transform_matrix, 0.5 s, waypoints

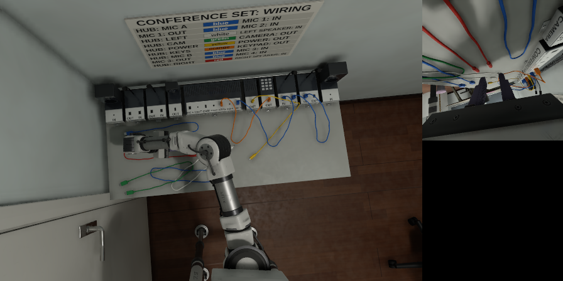R 633 251 67, 11 -75 -65, 99 4 12, 27. Base. Camera 489 109 1319, 13 1 -99, 4 -100 0
matrix: 0.062 0.992 0.108 0.633 0.656 0.041 -0.754 0.251 -0.752 0.118 -0.648 0.067; gripper: 0.027
base: 0.000 0.000 0.000

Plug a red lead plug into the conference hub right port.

matrix: -0.062 0.995 0.083 0.630 0.628 0.103 -0.771 0.257 -0.776 0.004 -0.631 0.056
